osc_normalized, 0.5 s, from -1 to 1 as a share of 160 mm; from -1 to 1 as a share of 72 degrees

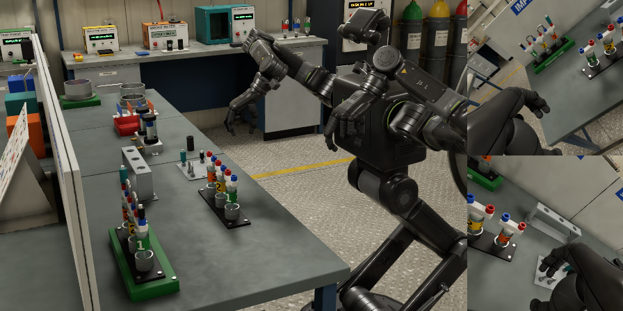R 408 -163 176, 2 -1 -100, 97 -23 2, 42, tips 15 18 124, 24 76 126, 6 75 125, -10 40 66, -21 39 59. L 307 275 256, 0 0 -100, -100 0 0, 56, tips 15 -11 125, 24 -82 125, 7 -82 125, -10 -40 66, -21 -39 60. Base. Camera 1013 1321 706, -34 -87 -36, -93 37 -3

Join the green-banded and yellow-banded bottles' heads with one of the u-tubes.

[0.266, -0.367, -0.069, -0.027, -0.130, 0.077, 0.35, 0.000, 0.061, -0.006, 0.000, -0.040, -0.001, 0.000, -0.032, -0.006, 0.000, 0.000, 0.000, 0.000, 0.000, 0.000, 0.000, -0.002, 0.000, 0.000, 0.000, 0.000, -0.18, 0.000, 0.000, 0.000, 0.000, 0.000, 0.000, 0.000, 0.000, 0.000, 0.000, 0.000, 0.000, 0.000, 0.000, 0.000, 0.000, 0.000, 0.000]
